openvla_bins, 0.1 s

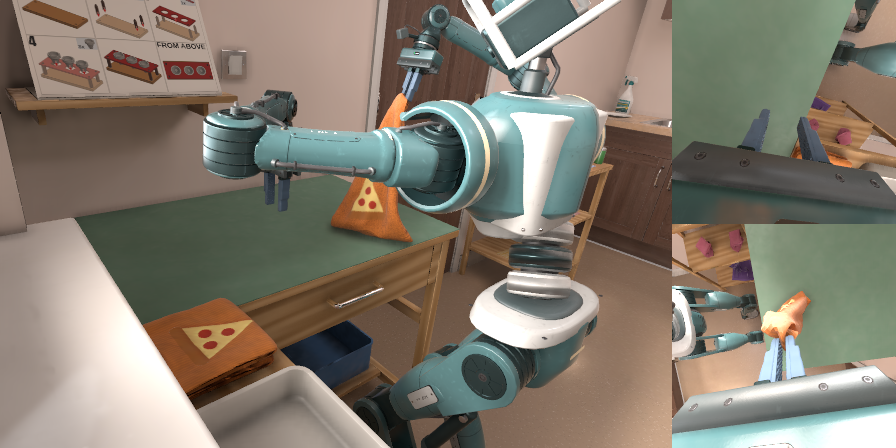R 192 -346 1178, -34 93 13, -67 -33 67, 7. L -133 -49 971, -8 92 38, 66 33 -67, 40. Base. Camera 516, 7 -92 -39

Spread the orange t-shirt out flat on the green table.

122 123 122 125 127 131 17 128 128 128 128 128 128 92 128 128 128
